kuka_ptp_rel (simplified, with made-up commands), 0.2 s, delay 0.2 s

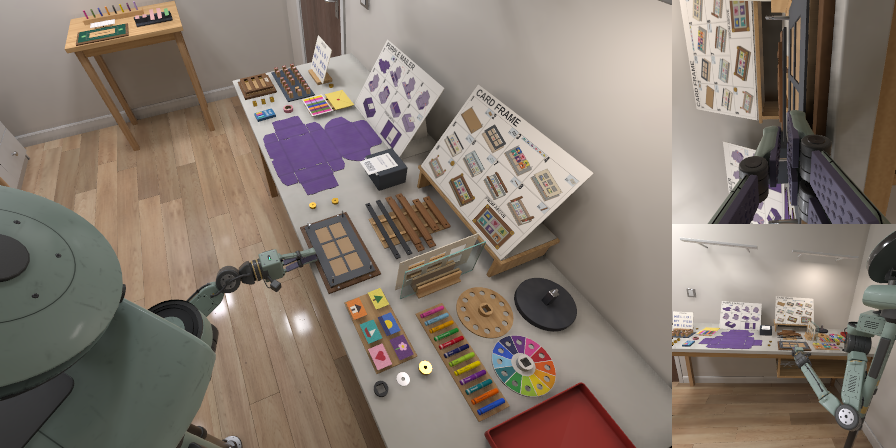R joints -118 49 115 139 -91 -28 -46, 645 -38 33, 73 -68 -6, -4 5 -100, 5. Torso joints 618. Base. Camera 140 -405 920, 56 30 -77, 43 -90 -4

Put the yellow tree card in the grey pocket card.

PTP_REL {A1 1.77, A2 1.19, A3 -3.78, A4 1.70, A5 2.19, A6 -0.83, A7 -5.84}
GRIP(7.5)
